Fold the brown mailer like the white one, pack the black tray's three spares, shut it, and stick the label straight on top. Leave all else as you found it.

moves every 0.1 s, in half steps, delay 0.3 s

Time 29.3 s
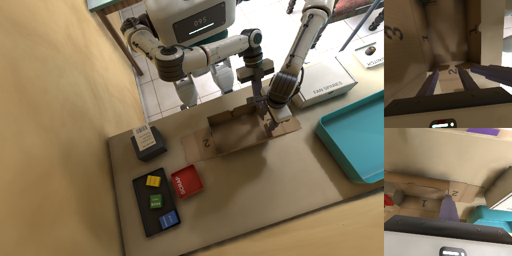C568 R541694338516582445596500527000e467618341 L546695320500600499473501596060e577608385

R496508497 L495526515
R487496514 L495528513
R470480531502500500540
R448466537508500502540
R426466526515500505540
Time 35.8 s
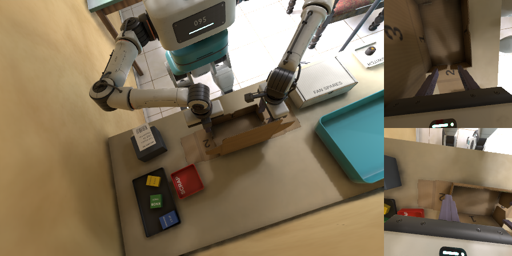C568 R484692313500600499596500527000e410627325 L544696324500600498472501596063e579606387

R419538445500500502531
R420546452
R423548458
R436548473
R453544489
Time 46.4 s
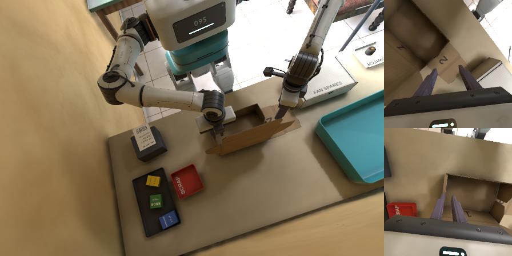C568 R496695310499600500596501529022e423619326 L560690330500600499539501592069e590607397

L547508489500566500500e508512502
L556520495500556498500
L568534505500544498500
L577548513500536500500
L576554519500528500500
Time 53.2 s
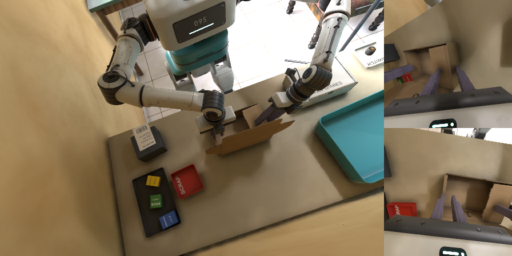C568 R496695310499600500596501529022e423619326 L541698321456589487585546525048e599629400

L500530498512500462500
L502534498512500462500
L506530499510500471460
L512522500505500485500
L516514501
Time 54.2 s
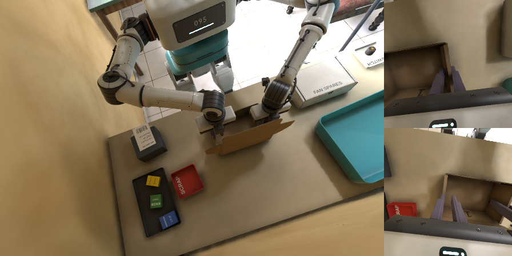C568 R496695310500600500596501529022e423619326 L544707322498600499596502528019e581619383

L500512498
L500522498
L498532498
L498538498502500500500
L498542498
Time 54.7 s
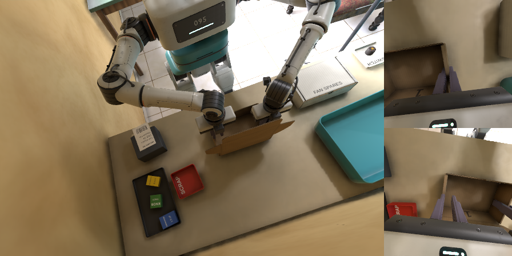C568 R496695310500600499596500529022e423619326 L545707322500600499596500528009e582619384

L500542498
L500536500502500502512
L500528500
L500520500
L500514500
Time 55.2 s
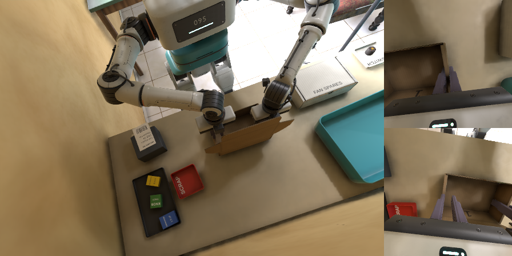C568 R496695310500600499596500529022e423619326 L545709322501600499596499528009e581620383

L498486502
L495442507
L495426507e502456519
L498428502
L491448496
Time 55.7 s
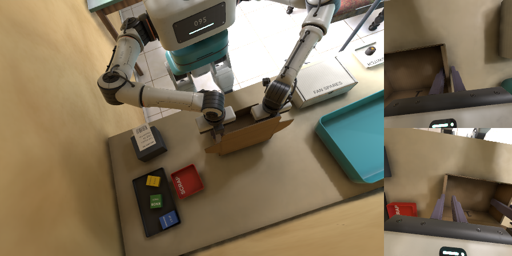C568 R496695310500600500596501529022e423619326 L545707323500600500596500528021e582620384

L479480492
L477510491
L489528494
L499536496
L503542496
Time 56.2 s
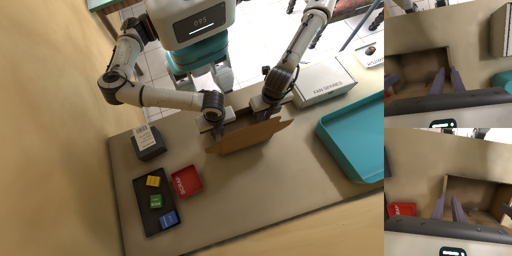C568 R496695310500600500596501529022e423619326 L541693323500600500596500528021e581612386

L503548496
L505548497
hold
hold
R498500498 L505522497e504502503
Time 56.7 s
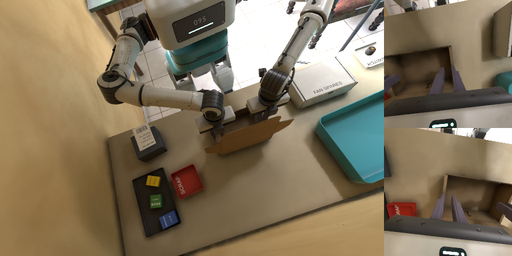C568 R495695310500600499596500529022e423619326 L540695323501600499596499528022e579613384

R491474496502502500500 L508494500
R457462492500508498500 L526460513
R421466489500512498540 L543430531
R403484473500516500540e420490511 L559428542
R407498453500516500540 L570442546
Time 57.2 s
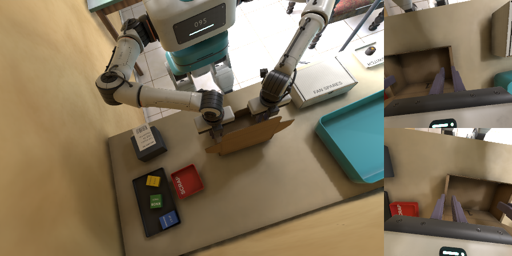C568 R494692309500600500596500528021e422618326 L542694323501600501596499528021e579612385

R411502444502516500540 L576448549e544478566
R412502438502518502540 L576448551e540482567
R413502436500518502536 L574446551e536488564
R415502434500516500500 L572450549e531494559
R415502434500516500500 L559460540e521496547
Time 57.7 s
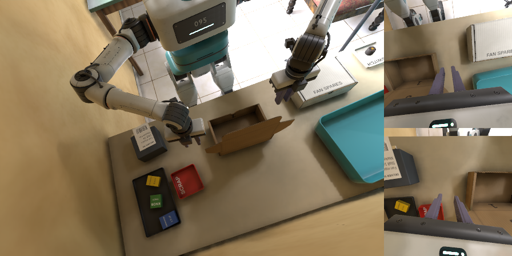C568 R468688298501600500599499513049e401617330 L560676335500600499596501528021e592605401

R413502436500516502500 L541472528
R413502436498516502500 L522486514
R415502434498516502500
R415504434500518502500
R422508440500516502500 L500502500502500500500
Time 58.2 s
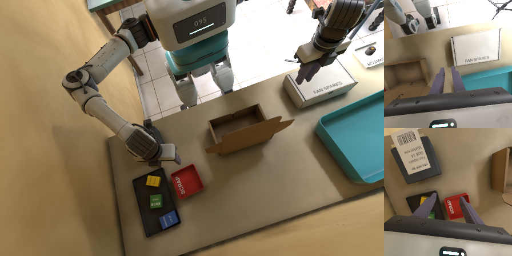C568 R444689280500600501600500497074e391620333 L575665346499600500596501528021e600604416

R447528459498510500500
R475546481
R493540495
R500522498
Re502494500
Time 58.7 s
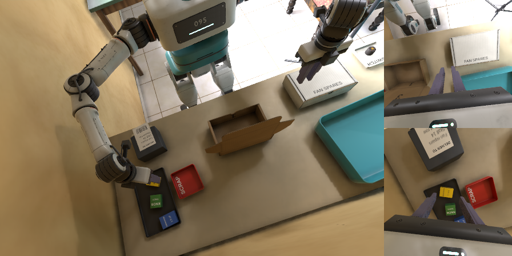C568 R425693266501600500599499484074e389624332 L575664346499600501596500528021e600604416

hold
hold
hold
hold
hold
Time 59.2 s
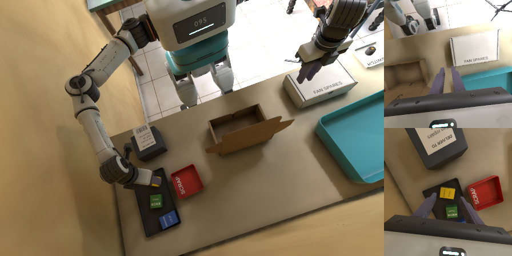C568 R425697266501600500599499484074e389626332 L575664346499600501596500528021e600604416

hold
L502500502
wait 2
R500502500
hold
R500512500
R498534502
R496548501500498500500
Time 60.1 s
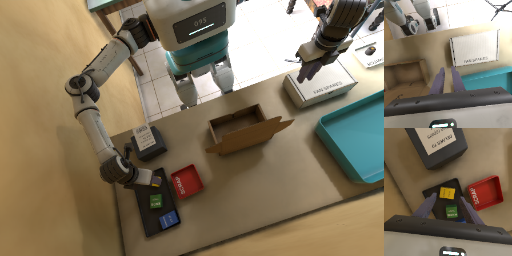C568 R425697266501600500599499484074e389626332 L576664346499600501596500528021e600604417

R498552502
R500544500500500500497
R500532500 L500500500
R500518500
R500508500
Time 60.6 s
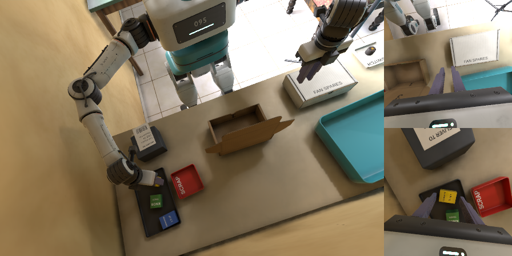C568 R424707266500600500599500485074e389629332 L576664346499600501596500528021e600604417

R500502500500500500497
hold
R500500500500500500497
hold
R500500500500500500497
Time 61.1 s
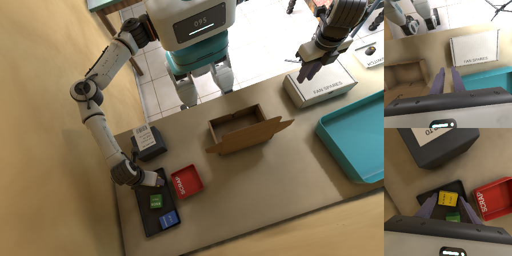C568 R424711266500600500599500485068e389631332 L576664346499600501596500528021e600604417

hold
R500500500500500500497
hold
R500500500500500500497
hold
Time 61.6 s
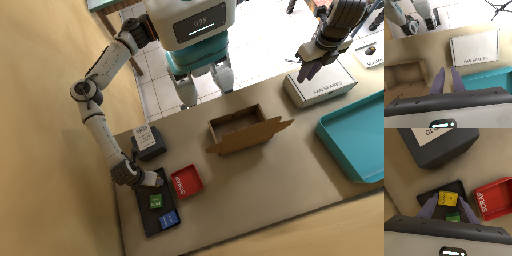C568 R424711266500600500599500485059e389631332 L576664346499600501596500528021e600604417

R500500500500500500497
hold
R500500500500500500497
hold
R500486500
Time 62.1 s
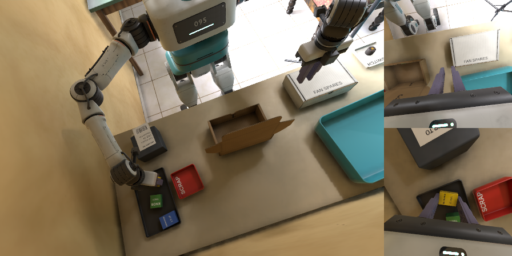C568 R424711266500600500599500485054e389631332 L576664346499600501596500528021e600604417

R500462500
R500450500
R500458500
R500474500
R500488500
hold
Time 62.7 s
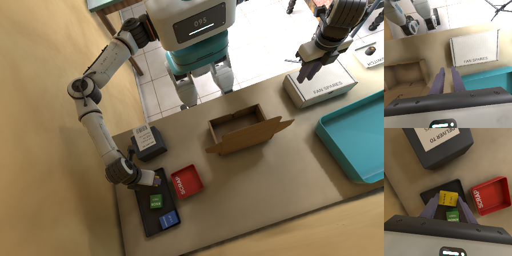C568 R424703266500600500599500485054e389629332 L576664346499600501596500528021e600604417

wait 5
R500502502
hold
hold
hold
R513474507
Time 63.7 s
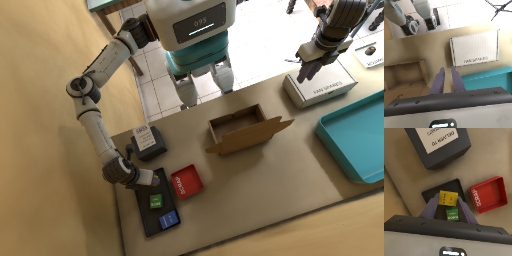C568 R424701266500600500599500485054e389628332 L576664346499600501596500528021e600604417

R529452516
R555450533500496500500
R572462551500492500500e506472503
R582478561500488500500
R587492566500488500500
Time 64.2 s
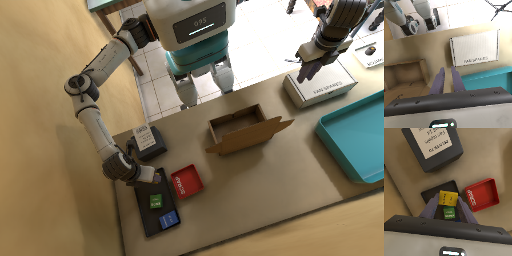C568 R429695269500600500599500485054e389625333 L576664346499600501596500528021e600604417

R589498566502488500500
R587498566502488500500
R589498566500486498500
R589498566500486498500e543484488
R589500564502488500500
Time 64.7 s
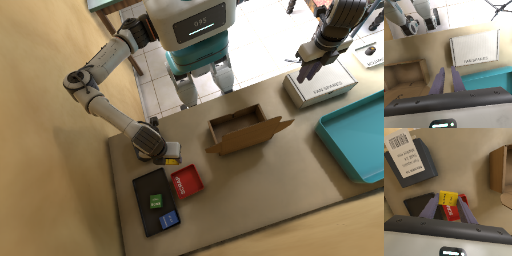C568 R452690286499600500600501496054e392620332 L576664346499600501596500528021e600604417

R592498561502488500500
R595498555500488498500
R598498550500486498500
R599500546500486498500e585492492
R602500540500488498500e588490499 L500500500
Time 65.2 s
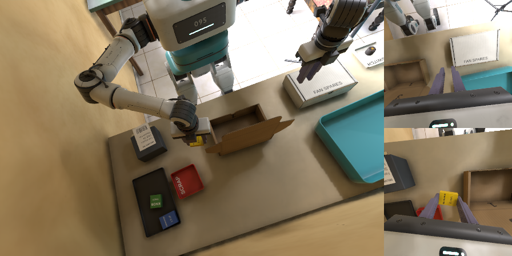C568 R477690303499600500600501508054e405617329 L576664346499600501596500528021e600604417

R603500534500488500500
R606500531500488500500
R604502531500486498500
R598510529500488498500
R566546517500492498500
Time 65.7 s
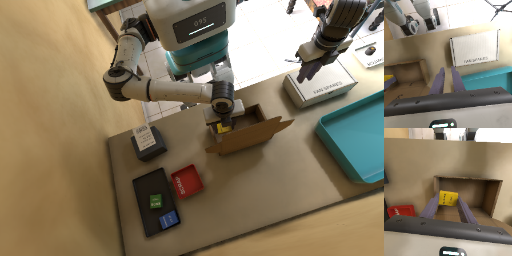C568 R506690315499600500598501520054e429616327 L575664346500600501596500528021e600604417

R529584506
R506588499
R500570500
R500544500498500500500
R500524500498500500509
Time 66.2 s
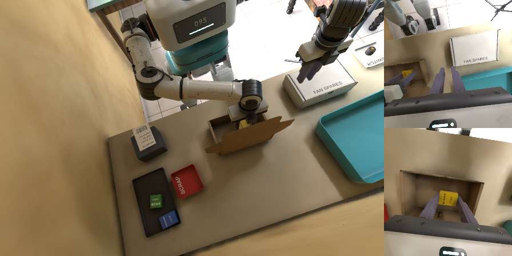C568 R523702320499600501596500528054e450623330 L576664346499600501596500528021e600604417

R500510498
hold
hold
hold
hold
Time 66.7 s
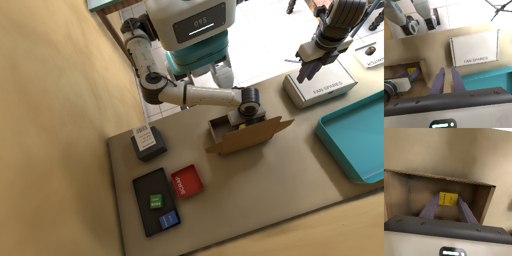C568 R524711319500600500596500528054e451629329 L576664346499600501596500528021e600604417

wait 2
R500472500e497476504
R500442500
R498416500
R492406498
R463424491496500499500
R428454482491498496520
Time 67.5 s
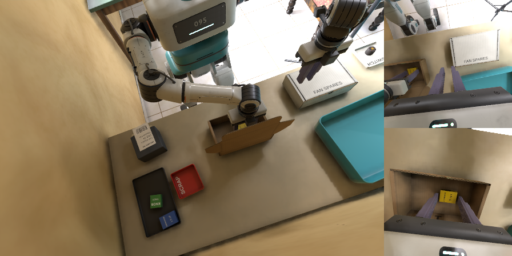C568 R524705319500600500596500528063e450624330 L576664346499600501596500528021e600604417

R407480474487498495500
R400494470487498495500
R398500470486498497500
R398502468484500497500e391492505
R402502460485500495500e396496512
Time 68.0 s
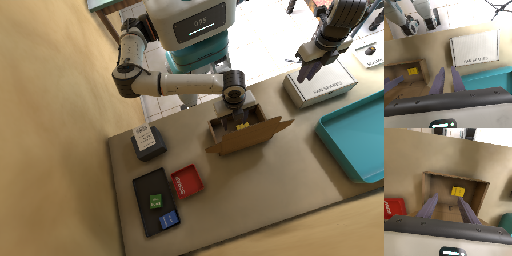C568 R510688316503600493596499529067e434614328 L575664346499600501596500528021e600604417

R405502453485498495500e397504519
R411502442484498497500
R420500431484498497500
R430500419484498497500
R440502413483500495500
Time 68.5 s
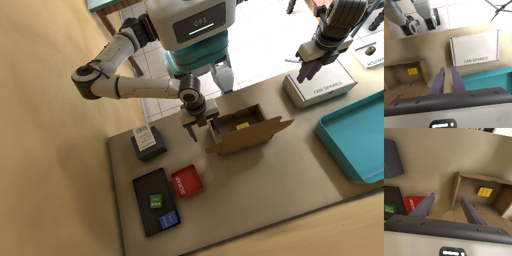C568 R483688306508597478595499530083e403613330 L575664346499600501596501528021e600604417

R453504407483500495500
R462502403484498497500e482510507
R467502398484498497500
R471500397483500495500
R471502397485500495500
